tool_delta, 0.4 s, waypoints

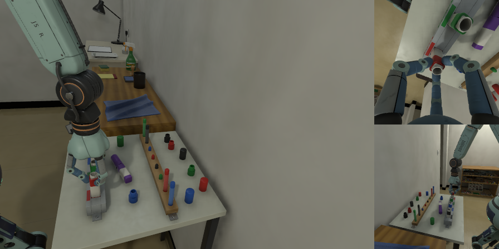R -207 422 450, 2 100 0, 93 -2 36, 20, tips 0 -16 145, 17 9 146, -16 8 146. Base. Camera 519, 5 46 89, 99 -11 0

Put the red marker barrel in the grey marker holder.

R500500511502500500485t500520489i468486478m531486479 B500499500
